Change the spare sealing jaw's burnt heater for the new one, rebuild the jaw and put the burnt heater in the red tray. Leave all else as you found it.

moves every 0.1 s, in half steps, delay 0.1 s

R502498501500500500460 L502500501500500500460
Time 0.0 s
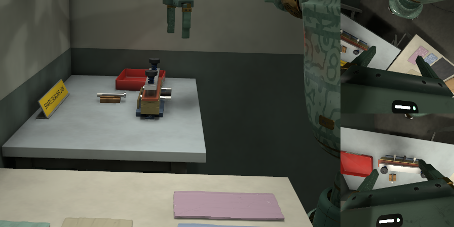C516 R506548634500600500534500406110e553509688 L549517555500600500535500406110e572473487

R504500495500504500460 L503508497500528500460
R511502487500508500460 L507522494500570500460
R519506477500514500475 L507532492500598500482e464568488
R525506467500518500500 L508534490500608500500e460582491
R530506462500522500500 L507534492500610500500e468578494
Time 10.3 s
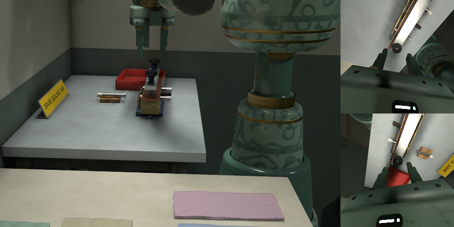C516 R489560646500600500416500445049e502461704 L489560599500600500595500530051e513513532

R501554498e513558499 L501556498
R501548503 L502548501
R502532501 L502532501
R501516498 L500514500
L501504498
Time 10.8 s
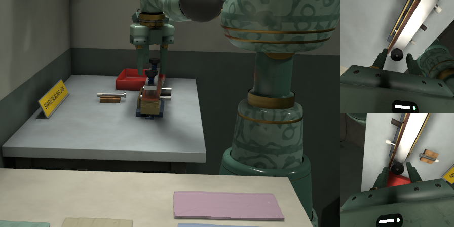C516 R489571646500600500416500445049e504473703 L489571599501600500595500531051e517517532

hold
R502498501499500502473 L500500500499500502470
L500500500
hold
hold
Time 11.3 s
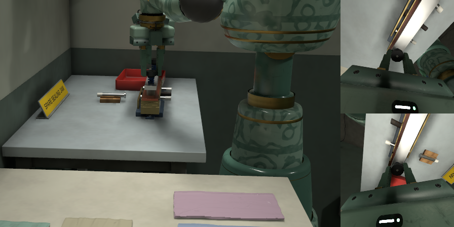C516 R489572646500600499416499445032e504474703 L489572599500600500595500531031e518517532

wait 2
R502500501502450501500 L502498501500450500500
R502500501503400499500 L502498501501400498500
R502498501501380498500 L502498501501380498500e531520514
R500498500501380498500e498496499 L502498501501378498500
R500498500503378499500 L500498500501378498500
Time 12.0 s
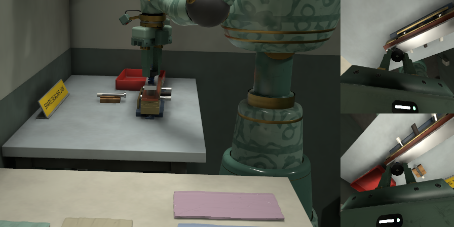C516 R489571646500600499470499405032e503472702 L489572599500600500554501584030e521519534

R500498500502378501500 L500498500501378498500
R500498500502378501500 L500498500503378499500e539520526
R500498500502378501500e504506501 L500498500503378499500
R500498500502378501500 L500498500503378499500
R501500498502378501500 L500498500502378501500
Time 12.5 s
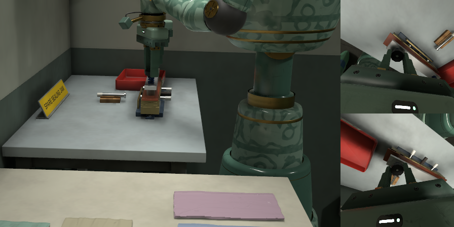C516 R489571646500600499572500431032e503472702 L489572599500600499448501585030e531524541

R501500498502378501500e500502500 L500498500502378501500
R501500498500378500500 L501498498502380501500e534508530
R501500498500378500500 L501498498502378501500e512504509
R503500499500378500500e500500500 L501498498502378501500e503502499
R503500499500378500500e508510507 L501498498502380501500e501502498
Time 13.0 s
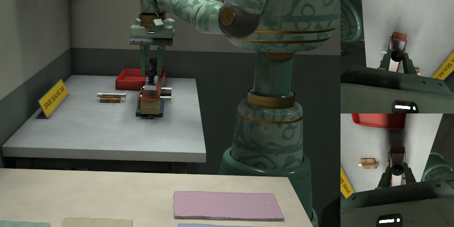C516 R489571646500600500594500535032e503471701 L489572599500600499401500490030e540526549

R503498499500378500500 L501498498502380501500e498500495
R503498499500378500500 L501498498500378500500e499500497
R503500499500378500500e502502501 L501498498500378500500e499500497
R503498499500378500500e507510505 L501498498500380500500e496500494
R504498500500378500500 L501498498500380500500e499500497
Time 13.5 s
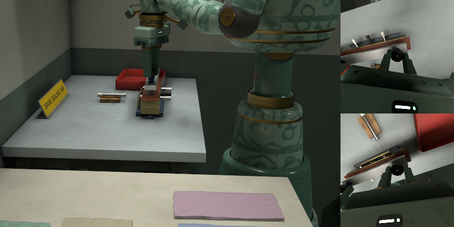C516 R489571646500600500509500600032e503471702 L489572599500600500466500406030e540527549

R504498500502378501500 L501498498503378499500e501500498
R504498500503378499500e504504501 L501498498503378499500e497500497
R504498501503378499500 L501498498503378499500e499500497
R504498501500388500500 L501498498502388501500e501500498
R504500501500428500500 L500498500502428501500e499500497
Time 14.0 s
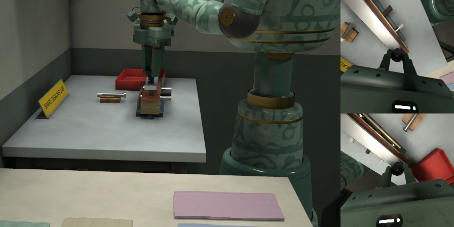C516 R489571646500600500414500552032e503472702 L489572599500600500569500428030e540527548

hold
L500498500502496501500
R502500501502500501500
hold
hold
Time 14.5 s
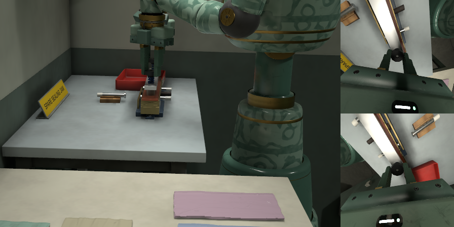C516 R489571646500600500405500532032e503471702 L489572599500600499583500445030e540526549

R502500501500550500514 L500498500502552501515
R502500501500600500500 L502498501502600501500e460492459
R502498501500622500500 L503498499502620501500
R500498500500624500500 L501500498500622500500
R500498500501622503500 L500500500500622500500
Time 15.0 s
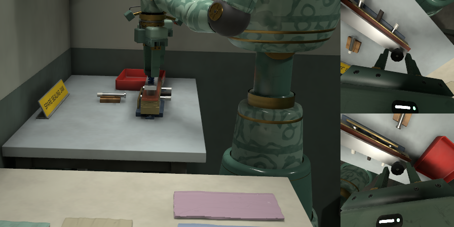C516 R489571646500600500447501585046e504473703 L489571599500600500529500404045e533525542

R500500500502622501500 L502500501500622500500
R500500500500622500500 L502500501500622500500
R500500500499622502500 L500500500500622500500
R502500501499622502500 L501500498500622500500
R502500501500622500500 L502498501500622500500
